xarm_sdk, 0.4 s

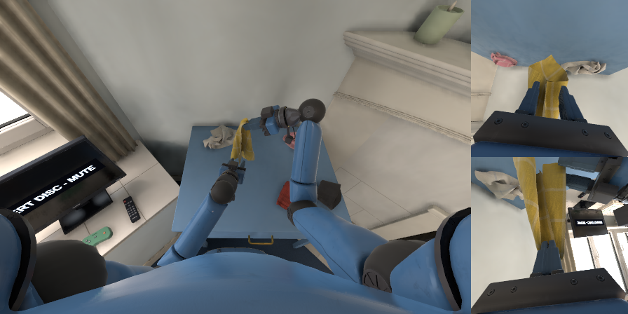R 555 -44 510, 26 81 -53, -95 31 0, 2. L 499 -9 336, 82 -23 -53, 27 96 0, 39. Base. Head 0 56. Camera 101 0 979, 56 0 -83, 0 -100 0
right.set_servo_cartesian([555.0, -43.9, 510.2, 179.7, 58.1, -108.5])
right.set_gripper_position(18)
left.set_servo_cartesian([499.3, -9.3, 335.7, -179.9, 58.1, 164.7])
left.set_gripper_position(357)
base.move(0.0, 0.0, 0.0)
head.move(0.0, 56.2)

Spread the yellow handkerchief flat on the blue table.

right.set_servo_cartesian([555.1, -43.9, 510.1, 179.7, 58.1, -108.5])
right.set_gripper_position(0)
left.set_servo_cartesian([519.2, -14.0, 321.3, -179.9, 58.1, 164.7])
base.move(0.0, -0.1, 0.0)
